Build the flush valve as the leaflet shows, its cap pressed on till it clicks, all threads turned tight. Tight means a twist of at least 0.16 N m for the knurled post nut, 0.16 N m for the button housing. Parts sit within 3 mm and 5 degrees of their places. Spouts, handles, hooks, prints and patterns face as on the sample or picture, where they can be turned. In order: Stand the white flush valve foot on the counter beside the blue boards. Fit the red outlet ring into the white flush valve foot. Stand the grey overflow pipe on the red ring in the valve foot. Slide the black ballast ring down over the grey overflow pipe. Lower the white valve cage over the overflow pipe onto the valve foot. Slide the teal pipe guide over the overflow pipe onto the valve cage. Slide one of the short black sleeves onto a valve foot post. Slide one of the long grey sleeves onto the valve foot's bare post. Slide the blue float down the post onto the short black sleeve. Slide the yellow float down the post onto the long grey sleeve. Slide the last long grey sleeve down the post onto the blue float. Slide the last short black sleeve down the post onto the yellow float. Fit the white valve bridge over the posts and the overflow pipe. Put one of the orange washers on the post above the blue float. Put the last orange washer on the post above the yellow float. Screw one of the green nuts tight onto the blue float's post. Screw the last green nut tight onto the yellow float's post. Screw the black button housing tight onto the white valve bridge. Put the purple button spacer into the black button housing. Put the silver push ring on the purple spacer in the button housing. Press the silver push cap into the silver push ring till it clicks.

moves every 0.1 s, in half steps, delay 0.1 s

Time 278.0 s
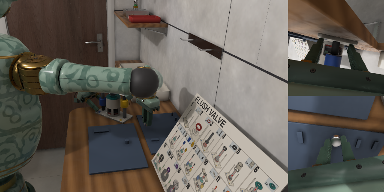C524 R507636490500600501446499584022e502563420 L451644534573551453554501584055e341602547

R467432532
R458428537
R454426541
R452428543
R452430543
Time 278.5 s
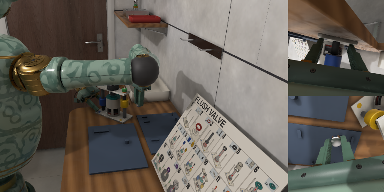C524 R495615500500600501446499584022e502555428 L451644534572551453554501584055e341602547

R452434543
R452442543
R452458543
R452470543
R452480543
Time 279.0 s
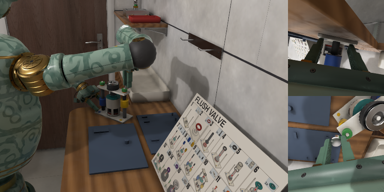C524 R482601512500600501446499584022e500545442 L451644534573551453554501584055e341602547

R452488543
R454494541
R455498540
R461502534
R471504528
